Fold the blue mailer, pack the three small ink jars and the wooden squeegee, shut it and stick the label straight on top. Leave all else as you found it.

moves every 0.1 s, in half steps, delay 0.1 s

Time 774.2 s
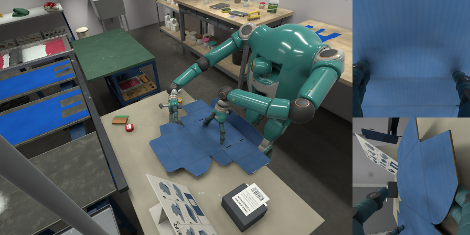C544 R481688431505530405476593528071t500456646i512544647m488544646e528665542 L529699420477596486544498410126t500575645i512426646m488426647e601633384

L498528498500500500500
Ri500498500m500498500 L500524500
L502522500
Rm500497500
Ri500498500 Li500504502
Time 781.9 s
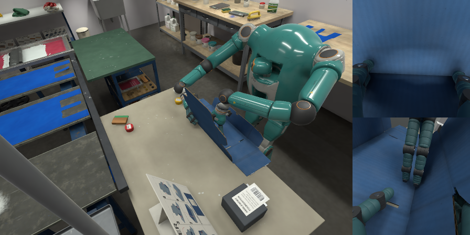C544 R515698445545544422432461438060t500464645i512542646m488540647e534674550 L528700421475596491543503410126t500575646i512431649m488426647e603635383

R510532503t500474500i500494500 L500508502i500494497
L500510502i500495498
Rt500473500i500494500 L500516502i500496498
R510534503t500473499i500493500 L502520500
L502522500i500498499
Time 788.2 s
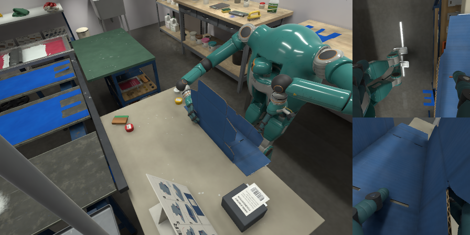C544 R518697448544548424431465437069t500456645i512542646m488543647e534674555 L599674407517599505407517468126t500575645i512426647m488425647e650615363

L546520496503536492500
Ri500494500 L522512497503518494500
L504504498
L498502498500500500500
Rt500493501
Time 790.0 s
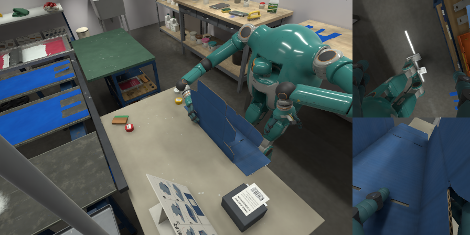C544 R518697448544548424430465437069t500457645i512543647m488543647e534674555 L607684405524597501403524496126t500575645i512426647m488425647e653620362

L449516478500500502500
L441502477
Ri500493500 L434494486
L431490499
L434490516
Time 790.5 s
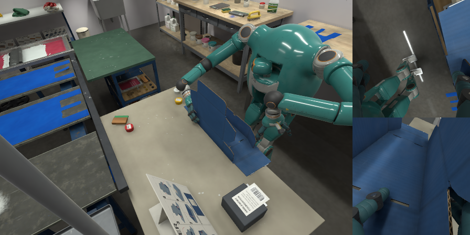C544 R518697448544548424430465437069t500457645i512543647m488543647e534674555 L592686400523597501403523495126t500574646i512426647m488425647e641624363

L441492530
L451496544e440506518
L463500555e442506521
L477504561t500502499e450510520
L492508564
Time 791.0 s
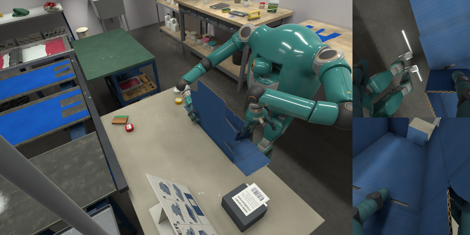C544 R518697448544548424430465437069t500457645i512543647m488543647e534674555 L579685412523597501403523495126t500574646i512426647m488425647e625627368

L506510560
L516510550
L514506531
L505504509
hold
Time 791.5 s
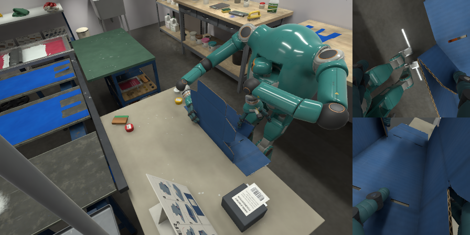C544 R518697448544548424430465437069t500457645i512543647m488543647e534674555 L581687424523597501403523495126t500576645i512426647m488425647e620629371

L498502498t500499500
L498500496
Rt500492501 L490486481
L483466460
L491446445
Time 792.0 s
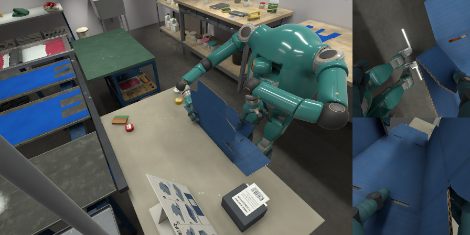C544 R518697448544548424430465437069t500457646i512543647m488543647e534674555 L580684422523597501403523495126t500576645i512426647m488425647e621627370

Ri500493499 L502434439
L497458430499500508500
Rt500493500 L486500417499498520500
L478524408499498526500
L474528405500498528500
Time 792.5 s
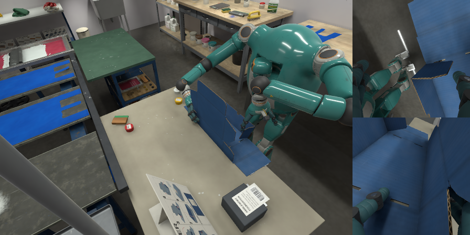C544 R518697448544548424430465437069t500457646i512543646m488543647e534674555 L579675405515599501401515495126t500575645i512426647m488425647e633621365

L470538409499498520500e549502490
L467548413499496510500
L463552418498494502500
Ri500492500 L464552422
L462542442498498500500
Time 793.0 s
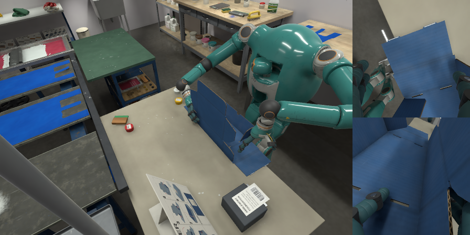C544 R518697448544548424430465437069t500457645i512543646m488543647e534674555 L570687378501600500400501491126t500575645i512426647m488425647e641625363

L460528471
L462514501
L473506526
L480502537
L483500538
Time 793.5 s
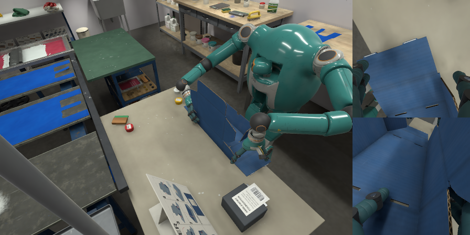C544 R518697448544548424430465437069t500457645i512543646m488543647e534674555 L562692375501600500400500490126t500575645i512426647m488425647e635628365

L502500534
L526500529
L540500533
Ri500493500 L544500545502500500500t500500501
L535500556502504500500
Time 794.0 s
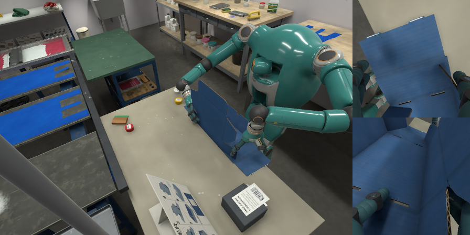C544 R518697448544548424430465437069t500457645i512542647m488543647e534674555 L566692386500600499400500490126t500576645i512426647m488425647e638628364

Ri500494500 L522500562502508500500t500499501
Ri500495500 L502500562502514498500e476500505
L483502557500520498500
L464502549500522500500t500498500
Ri500495500 L446502539500522500500t500499500
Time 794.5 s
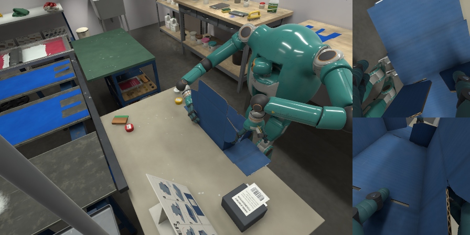C544 R518697448544548424430465437069t500457645i512542647m488543647e534674555 L569691401500600500400500500126t500575646i512426647m488425647e634629365

L438502524500518500500
L439502514500510500500
Ri500495499 L458502505t500502499
L482502500
Rt500493501
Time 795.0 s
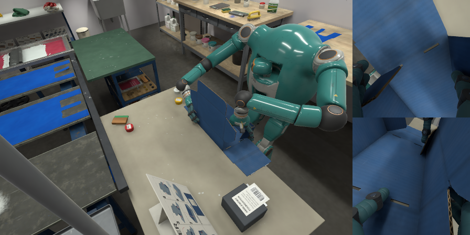C544 R518697448544548424430465437069t500457645i512543647m488543647e534674555 L555692407500600500401500513126t500573646i512426647m488425647e619631371

Lt500502499
L500502498
L518488496502496500500t500502500
Rt500492501i500493500 L541470493502490500500t500502500
L553450485500486500500
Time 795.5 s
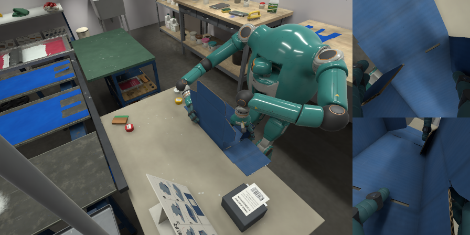C544 R518697448544548424430465437069t500457645i512544646m488543647e534674555 L559688407500600500400500509126t500576646i512426647m488425647e624630369

L556436479500482500500
L561452470510472501500
L568482463522462501500t500499500
L573500459527456503500
L573504459529454504500e630466490
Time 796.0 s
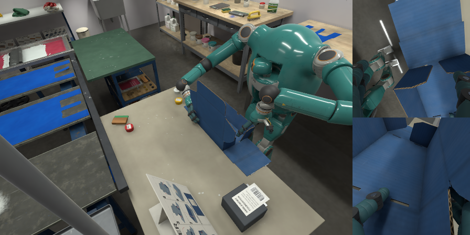C544 R518697448544548424430465437069t500457645i512543647m488543647e534674555 L576678400497599510401499484126t500576645i512426647m488425647e641623363

L571516457531454508500
L570530451532456512500
L568540449530458516500
Ri500493500 L566544447529458519500
L559546452529462519500
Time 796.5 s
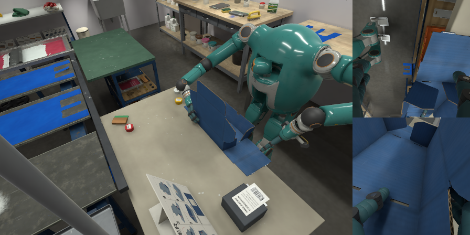C544 R518697448544548424430465437069t500457646i512543647m488543647e534674555 L597686387473590534420499440126t500575645i512426647m488425647e682608368

L551546457524464517500
L530538470516476512500
Ri500492500 L509528489507490507500
Ri500492499 L498520500504496503500
L496518502504498501500
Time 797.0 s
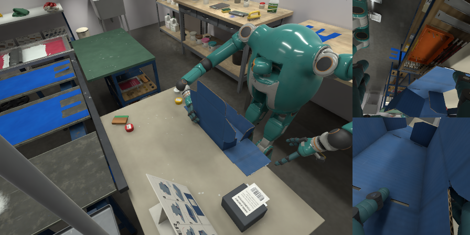C544 R518697448544548424430465437069t500457646i512543647m488543647e534674555 L604695381457582539433500426126t500575645i512426647m488425647e688603371

L496520502502498502500
L496520502502498504500
L496520502502498504500e506522499
L496518502502498504500e512532500
L498520500504496503500e516532500
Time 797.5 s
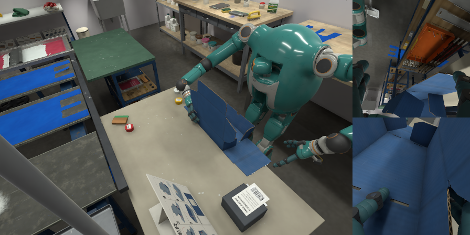C544 R518697448544548424430465437069t500457646i512543647m488543647e534674555 L604700382454579540434500425126t500575645i512426647m488425647e689609370

L498518500e508526499
Rt500492500 L496522502504498503500e508530499
L497542504507494507500e518558498
L497548504507492509500e525570503
L496530502
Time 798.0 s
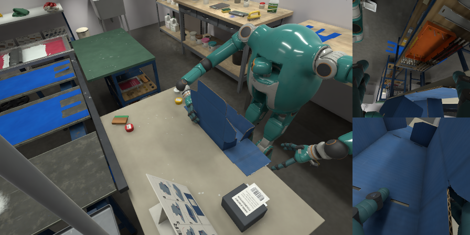C544 R518697448544548424430465437069t500456645i512542646m488543647e534674554 L603707383449575542437500422126t500575645i512426647m488425647e692618370

L498512500
hold
Ri500494500
Rt500493501
hold
L490500515
L480500535e500520500
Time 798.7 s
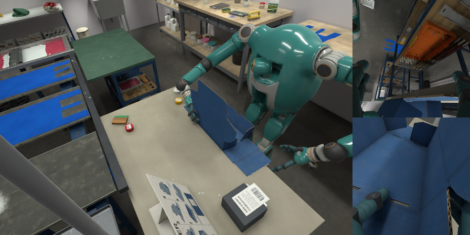C544 R518697448544548424430465437069t500457645i512543646m488543647e534674555 L603710384447574542438500422126t500575645i512426647m488425647e693624371

L478496535e500518500
L487492522500502500500e496502499
L493474509500506502500e500488500
L496454500500508504500e513484504
L494444497499510504500e517486506
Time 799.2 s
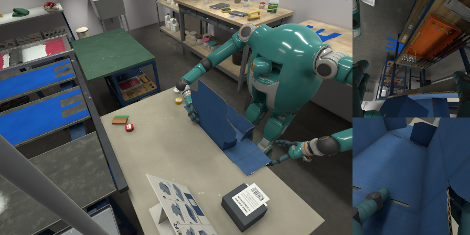C544 R518697448544548424430465437069t500457645i512543647m488543647e534674555 L599706390447574542437499423126t500576645i512426647m488425647e693625371

L490440497497512504500e513494504
L484438498495516505500t500499500e504502501
Ri500494500 L476440501490518503500e498504498
Rt500492501 L467442506486518502500e477494491
L459446511484520500500
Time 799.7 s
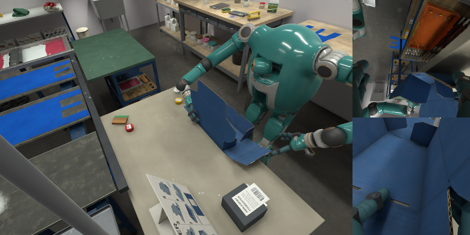C544 R518697448544548424430465437069t500457645i512543647m488543647e534674555 L596690390450574545428493431126t500574646i512426647m488425647e695623371

L458454515482522498500
L458458517477520497500
L459466523475518497500t500501500
L461470527476518499500
L462478533474510501500
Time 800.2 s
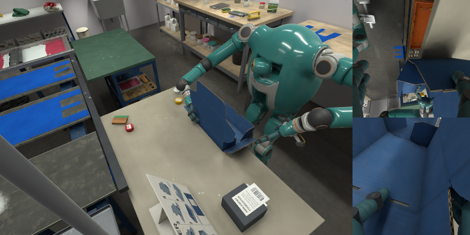C544 R518697448544548424430465437070t500457645i512544647m488543647e534674555 L586677395460583538416483448126t500574645i512426647m488425647e683623367

L463488541472500503500
Ri500493500 L464496551472494503500
L465500557470492506500
L465504557472490505500
L468506550474490505500
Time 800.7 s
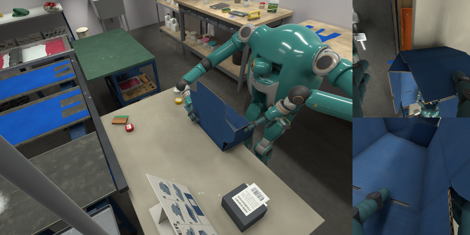C544 R518697448544548424430465437069t500457645i512544647m488543647e534674555 L576674406458589515416468456126t500575645i512426647m488425647e666630363

Ri500492500 L478504533482494504500
Ri500492499 L490502513
hold
L498502498500500500500
L498502498
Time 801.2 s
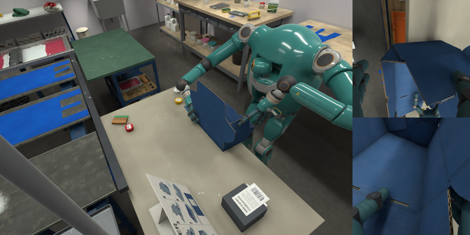C544 R518697448544548424430465437069t500457646i512543647m488543647e534674555 L572675413455589501420459456126t500575646i512426647m488425647e652636363

hold
L493514507494492499500
L482528520484482500500
L475530525482476498500
Rt500493500 L474522521487472496500
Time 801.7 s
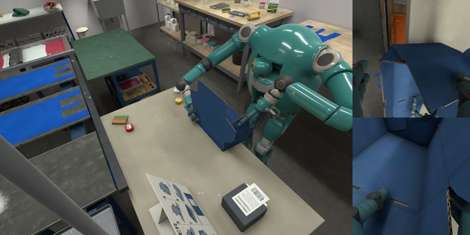C544 R518697448544548424430465437069t500457646i512543646m488543647e534674555 L570678415454589493423457453126t500576645i512426647m488425647e645640365

Ri500493500 L476516517493468493500e417516531
L476514515499466490500t500498501e423498528
L475512513500466488500e427484527
L475514513500466486500e431480529
Ri500493500 L471510514502466488500t500496502e437476528
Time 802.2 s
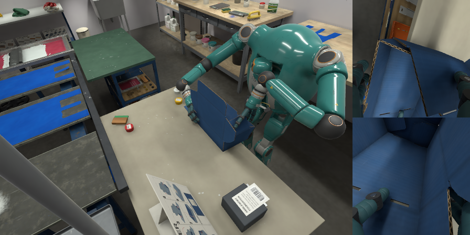C544 R518697448544548424430465437069t500457645i512543647m488543647e534674555 L565681419465590474438457435126t500578644i512426647m488425647e623642372

L468506516506468487500m500501500e443474527
L468504516508468487500t500495502e449474527
L466502514510468487500e455472526
L468506518515474488500e466474520
Rt500492501 L473510524519484490500t500497501e477478513
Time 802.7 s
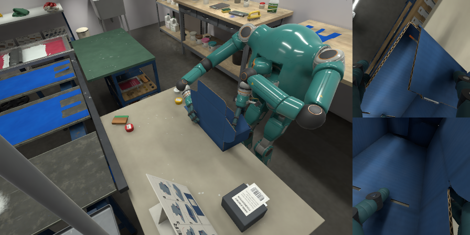C544 R518697448544548424430465438069t500457645i512543647m488543647e534674555 L558682423484594470458466416126t500575646i512426647m488425646e608635379

L477516523525492489500m500502501e490482503
L480522521532496486500e501490496
Ri500493499 L485524512534500484500e509502493
Rt500492501 L490524503534502482500t500496502m500503501
L497526492530504478500
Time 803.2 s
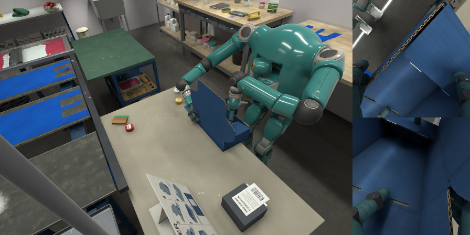C544 R518697448544548424430465438069t500457645i512543647m488543647e534674555 L553687429499600494462494408126t500575645i512426647m488426646e606632380

L502528484525508475500
L507526475521512473500t500497501
Ri500493500 L510522468517514474500
L509514475512512480500
L504508487t500501499m500503502
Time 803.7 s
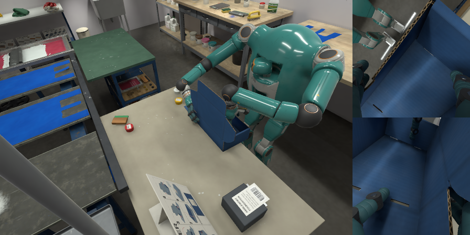C544 R518697448544548424430465437069t500457645i512543646m488543647e534674555 L555692425522597511454521413126t500571647i512426647m488426646e606636380

Lt500503499m500500501
Lm500499500
Lt500504498
L500506488500508498500t500504498
L503512479501522496500t500505498
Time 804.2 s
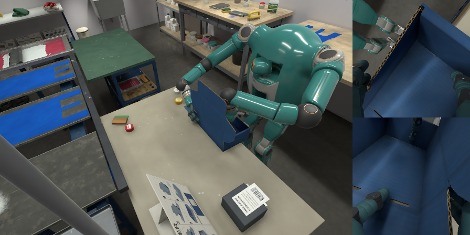C544 R518697448544548424430465437069t500457645i512543646m488543647e534674555 L556692425524596512452523415126t500572647i512426647m488427647e606636380

L505514473501526494500
L506512471500524496500t500507497m500501500
L506512469498520496500t500509496
L506512469498516496500t500510496
L506508469498502498500t500513495
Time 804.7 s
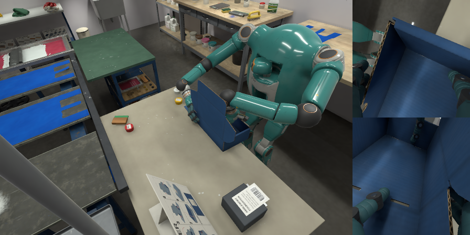C544 R518697448544548424430465438069t500457645i512543647m488543647e534674555 L558693420528596506432524430124t500568648i512426647m488426647e606636380

Rt500491501 L508504467498486498500t500515494
L508502467496480500500t500515494
Rt500490500 L506498469492482501500t500516494
L505494473492484503500t500515494
L503492479492486503500t500511495
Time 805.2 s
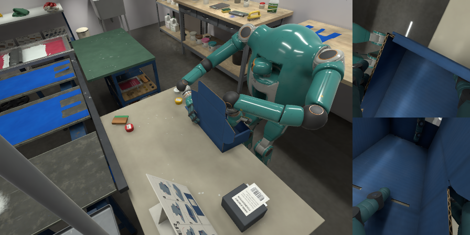C544 R518697447544547423429465438068t500458646i512544647m488543647e534674554 L559693416525597507437522426126t500576646i512426647m488426646e610636378

L505494477490486501500
Rt500489500i500492500
Lt500511493
R496534513t500488499i500491499 Lm500501501
hold
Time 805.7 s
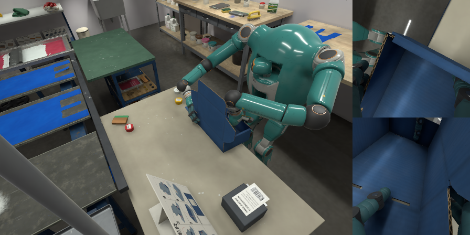C544 R519697447544547423429464439068t500459646i512544647m488543647e535675554 L559692415523597506438519424126t500575646i512426647m488425646e611635377

L503502477t500512493m500502501
Rt500487499i500490499 L506504471
L508498467499492494500m500503501
Rt500486500i500490499 L506490469506496485500t500511495
L504486467509500479500e490478503
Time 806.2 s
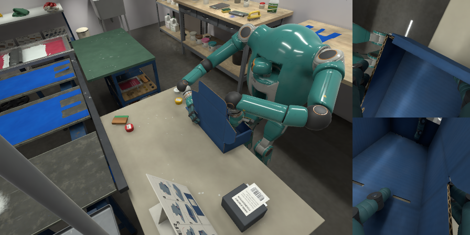C544 R519697447543547423429464439067t500459645i512543647m488543647e535675554 L561691413528596510437526427126t500576644i512426647m488426647e611635376

Rt500485500 L502482469515504476500e483462506
Ri500490499 L502480469517504474500t500509496m500499500e479464511
R496534513t500485500 L502482471515502474500e476474515
L503486475508498481500t500506498e483482510
Rt500484500 Lt500503499
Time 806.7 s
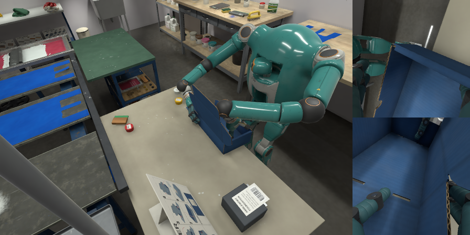C544 R519697447543546423429464439067t500458645i512543647m488543647e535675554 L561686410548585522436551442126t500582643i512426647m488426647e605628380

Lt500501499
Lt500501499
Lt500497500i500502500m500502500
L502500482492492497500t500486502i500510500m500511500
Rt500484500 L501500480493496495500t500484502i500511500m500512500e498488500
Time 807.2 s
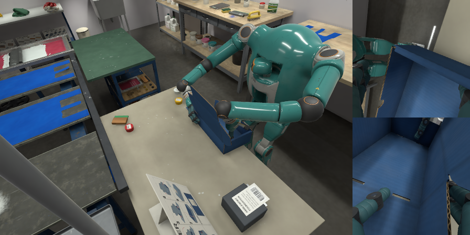C544 R519697447543547423429465439068t500458645i512543647m488543647e535675554 L561686410548585522436551442126t500579644i512428647m488427647e605628380

L501498480493498495500t500486501i500511499m500510499e496484502
Ri500490499 L502498482495498495500t500490500i500510499m500510499e496484502
Rt500484499 L500498482495498495500t500492500i500511499m500511499e496484502
L500498482496498497500t500493500i500512500m500512500e496486500
L500498482498498496500t500493500i500513500m500513500e498486500
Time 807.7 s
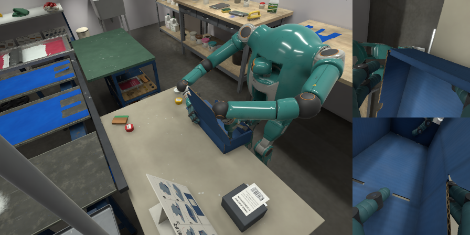C544 R519697447544546423429465439068t500458645i512543647m488543647e535675554 L561686408552583519434553446095t500560645i512448646m488448646e602624382

L500496482498498496500t500492500i500506500m500506500e498486502
Rt500483500 L500496482496498497500t500491500i500506500m500505500e498486502
R496534515 L500496482496500497500t500490500m500503500e498486502
L499498480496500497500t500489500e497486504
L499498480496502497500t500495500i500505500m500505500e495486505
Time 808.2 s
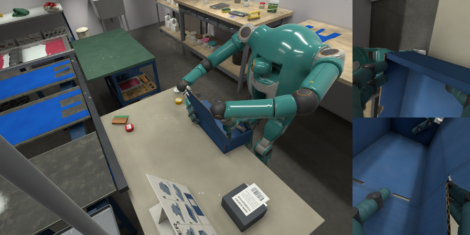C544 R518697447543546423429465439068t500458645i512543647m488543647e535675554 L560685406555582516432555451079t500552645i512457646m488456646e599621385

L499496480492506497500t500485500i500512499m500512499e491482509
L499498480489510495500t500475498i500519498m500519498e486478514
L498498480487512496500t500473497i500520497m500520497e486480516
R496534515t500484499 L498500482487512496500t500482497i500508499m500505499e486490516
L498500484487514496500t500497500i500506500m500502501e486488516
